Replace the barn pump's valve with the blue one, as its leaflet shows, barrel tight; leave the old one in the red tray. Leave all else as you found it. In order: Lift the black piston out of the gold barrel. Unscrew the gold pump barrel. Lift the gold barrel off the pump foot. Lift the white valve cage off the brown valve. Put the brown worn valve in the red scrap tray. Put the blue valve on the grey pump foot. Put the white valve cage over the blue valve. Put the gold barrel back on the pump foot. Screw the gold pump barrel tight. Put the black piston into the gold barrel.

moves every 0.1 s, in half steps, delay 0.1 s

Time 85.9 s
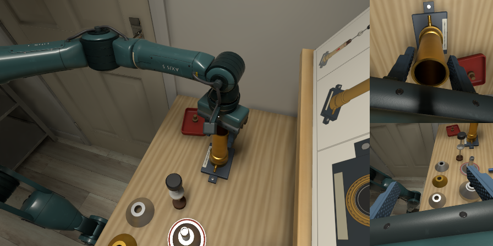C550 R441578223509542590600497492110e371591164 L515617331500600500415500553055e446563362

L500500500499382502500
L500500500499384502500
L500500500500384500500
L500500500500384500500
L500500500500384500500
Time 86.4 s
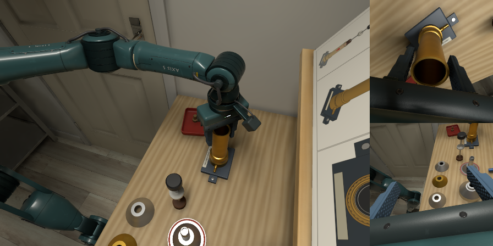C550 R441578223509542590600497492110e371591164 L515617331500600500412500453055e446564362

L500500500500386500500
L500500500500386500500
L500500500499386502500
L500500500499384502500
L500500500500384500500
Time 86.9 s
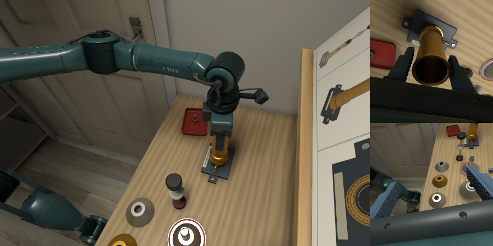C550 R441578223509542590600497492110e371591164 L515617331500600500495500400055e446566362

L500500500500384500500
L500500500500384500500
L500500500500382500500
L500502500499384502500
L500500500499384502500
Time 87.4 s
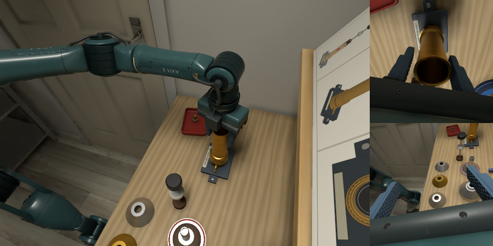C550 R441578223509542590600497492110e371591164 L515617331500600500584500446055e445567361

L500500500500384500500
L500500500500384500500
L500500500499384502500
L500500500499410502500
L500500500500452500500
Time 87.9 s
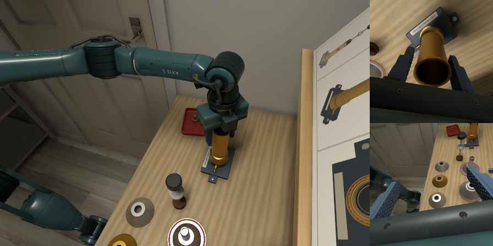C550 R441578223509542590600497492110e371591164 L515617331500600500589500545055e445569361

hold
hold
hold
L500500500500502500480
hold
L500500500500500500500
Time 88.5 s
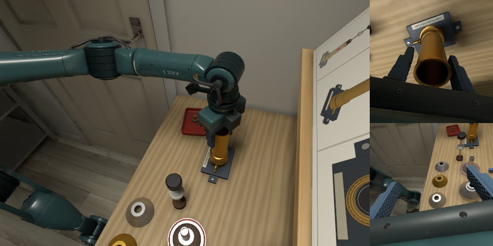C550 R441578223509542590600497492110e371591164 L515617331500600500578500562054e445569361

hold
hold
hold
L497500498500524500500
L497500498500570500500
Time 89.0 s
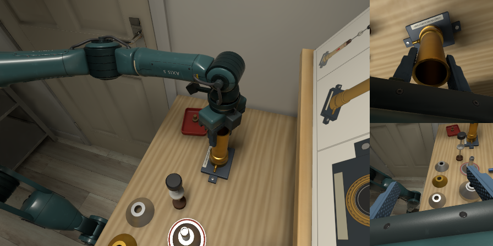C550 R441578223509542590600497492110e371591164 L515617331500600500579500562046e445569360

L497500498500604500500
L497500498500616500500
L497500498501616498500
L497498498501616498500
L497498498501618498500
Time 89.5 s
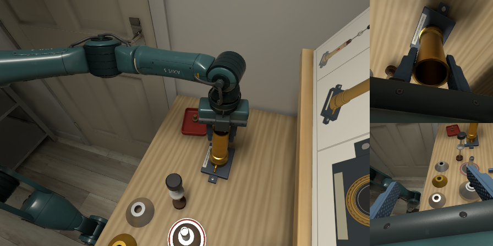C550 R441578223509542590600497492110e371591164 L515617331500600500597500475045e446567361

L495498496501620498500
L495498496501618498500
L494498498500618500500
L494498498500618500500
L494498498500618500500
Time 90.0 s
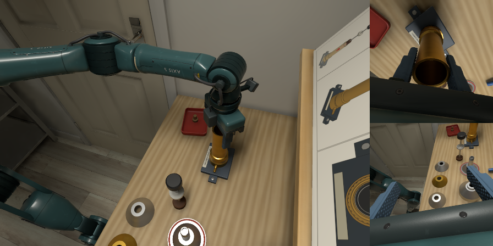C550 R441578223509542590600497492110e371591164 L515618331500600500527500404045e446566361

L494498498500618500500
L494498498500618500500
L493498499500618500500
L494498501498618499500
L494498501498618499500
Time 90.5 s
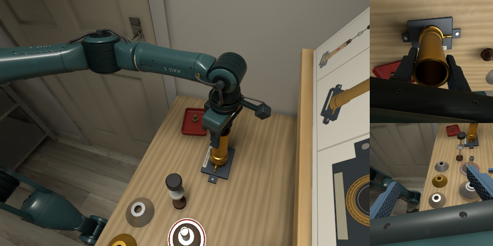C550 R441578223509542590600497492110e371591164 L515618331500600500431500428046e446565361

L494498501500618500500
L494498501501616498500
L496498502501616498500
L496498502501618498500
L496498502501618498500
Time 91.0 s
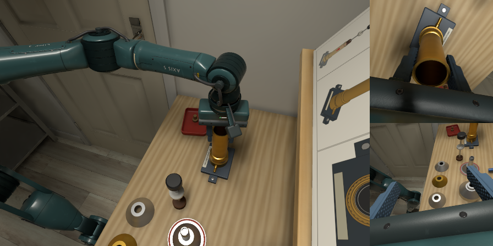C550 R441578223509542590600497492110e371591164 L515618331500600500403500523046e446564362

L497498500500618497500
L497496500500616497500
L497496500498592499500
L497496500498548499500
L497496500498516499500
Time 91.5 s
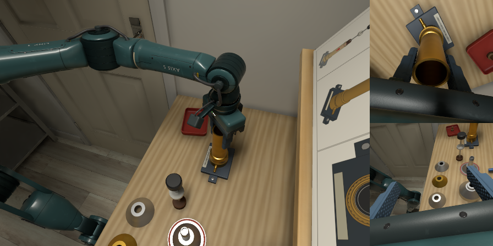C550 R441578223509542590600497492110e371591164 L515618331500600500459500591045e446563362

hold
hold
L498496499498500499510
hold
hold
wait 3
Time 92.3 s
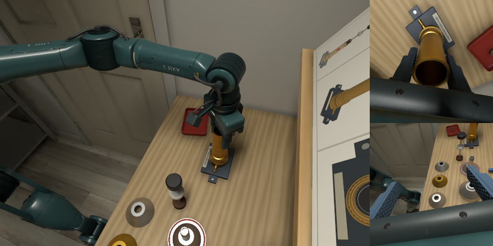C550 R441578223509542590600497492110e371591164 L515618331500600500461500592047e446563362

hold
L500502500500500500500
L500502500500476500500
L500500500500432500500
L500498500500398500500
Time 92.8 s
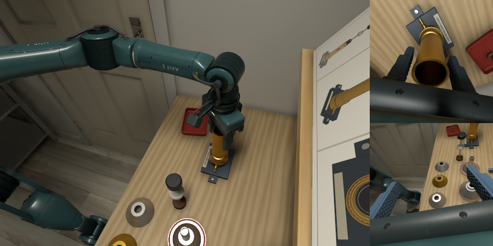C550 R441578223509542590600497492110e371591164 L515617331500600500451500587055e446563362

L500500500500386500500
L500500500499384502500
L500500500499382502500
L500500500500384500500
L500502500500384500500
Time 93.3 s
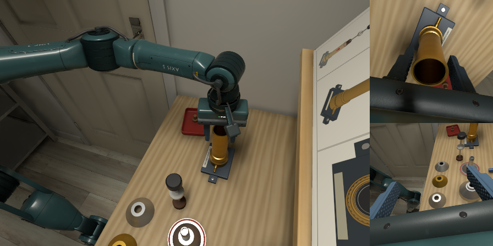C550 R441578223509542590600497492110e371591164 L515617331500600500400500503055e446564362

L500500500500384500500
L500500500500384500500
L500500500500386500500
L500500500499384502500
L500500500499384502500
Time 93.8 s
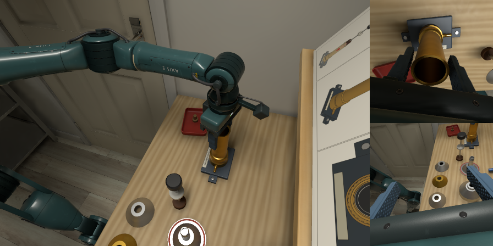C550 R441578223509542590600497492110e371591164 L515617331500600500447500415055e446565362

L500500500500384500500
L500500500500384500500
L500500500500384500500
L500500500500384500500
L500500500500384500500
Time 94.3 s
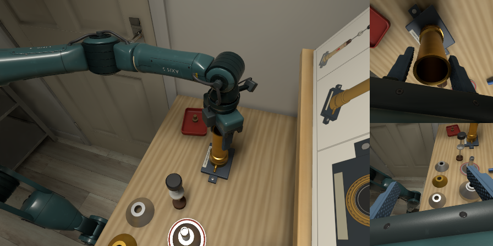C550 R441578223509542590600497492110e371591164 L515617331500600500546500411055e445566362

L500500500499384502500
L500500500499386502500
L500500500500384500500
L500500500500384500500
L500500500500384500500
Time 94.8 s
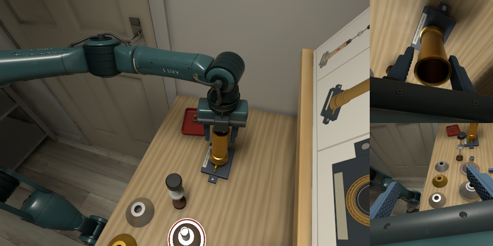C550 R441578223509542590600497492110e371591164 L515617331500600500600500495055e445567361

L500500500499384502500
L500500500499410502500
L499500502500454500500
hold
L500500500500498500500
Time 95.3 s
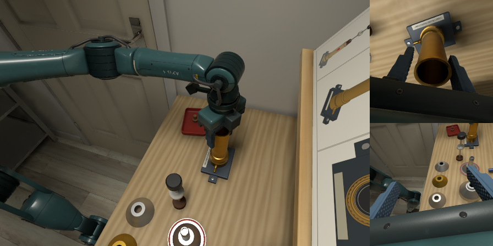C550 R441578223509542590600497492110e371591164 L514617331500600500578500562055e445569361

hold
hold
L500500500500502500479
hold
L502500501500500500500
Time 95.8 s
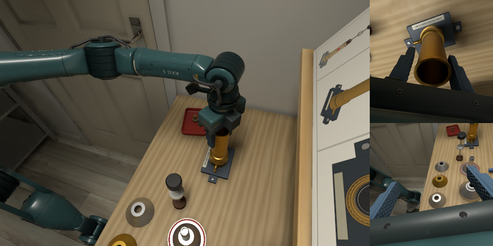C550 R441578223509542590600497492110e371591164 L515617331500600500578500562049e445569361

hold
hold
hold
L497500498500524500500
L497500498500570500500
L497500498500604500500
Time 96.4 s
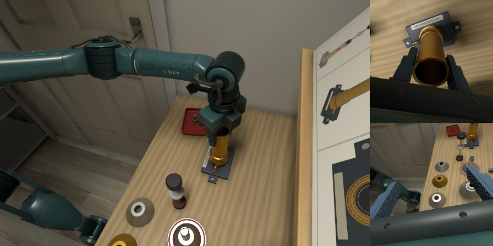C550 R441578223509542590600497492110e371591164 L515617331500600500581500558046e445569361

L497500498500616500500
L497500498501618498500
L497498498501618498500
L495498496501618498500
L495498496501616498500
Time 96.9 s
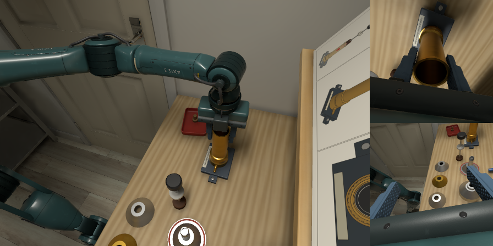C550 R441578223509542590600497492110e371591164 L515617331500600500594500465046e446567361

L495498496500616500500
L495498496498618499500
L494498498498618499500
L494498498500618500500
L494498498500618500500
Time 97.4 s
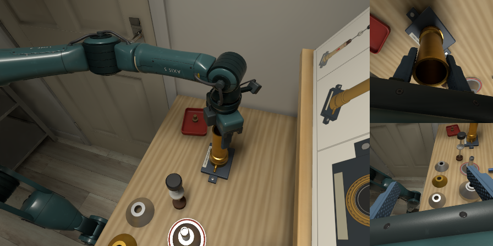C550 R441578223509542590600497492110e371591164 L515618331500600500518500402046e446566361

L493498499500618500500
L493498499500618500500
L494498501500618500500
L494498501500618500500
L494498501500616500500
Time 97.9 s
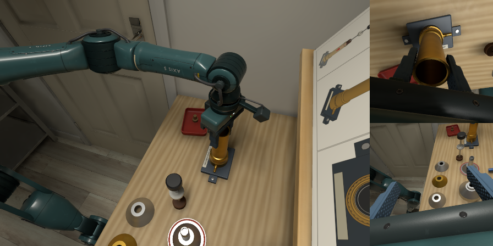C550 R441578223509542590600497492110e371591164 L515618331500600500424500435046e446564361

L494498501500616500500
L494498501498618499500
L496498499500618500500
L496498499501620498500
L497498500501610498500
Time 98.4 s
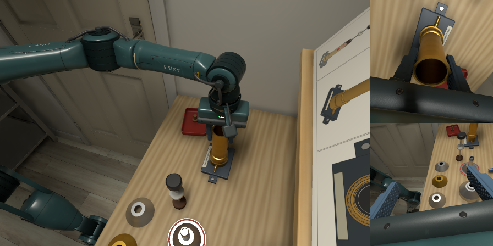C550 R441578223509542590600497492110e371591164 L515618331500600500405500531045e446563362

L497498500498588499500
L499498502500564500500
L499498502500544500500
L499498502500526497500
hold
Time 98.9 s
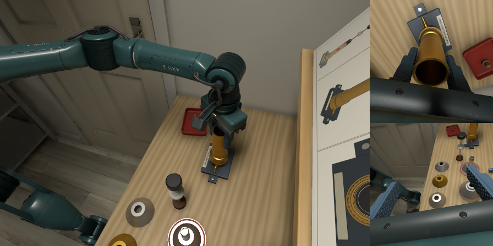C550 R441578223509542590600497492110e371591164 L515618331500600500446500584045e446563362

L499498502500504500500
hold
hold
L499498502500504500515
hold
hold
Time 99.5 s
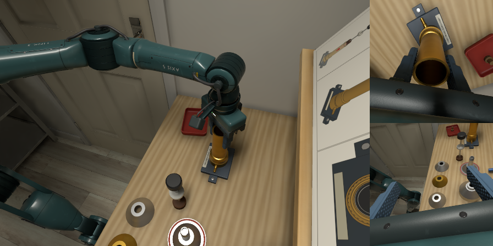C550 R441578223509542590600497492110e371591164 L515618331500600500449500586045e446563362

hold
hold
hold
L500484500
L500456500
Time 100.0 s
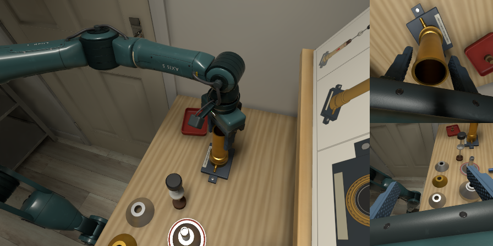C550 R441578223509542590600497492110e371591164 L514617331500600500451500587060e446563362

L497426495498492499500
L490408490500480497500
L480422480499458494500
L466458468496428492500
L458492459493408489500
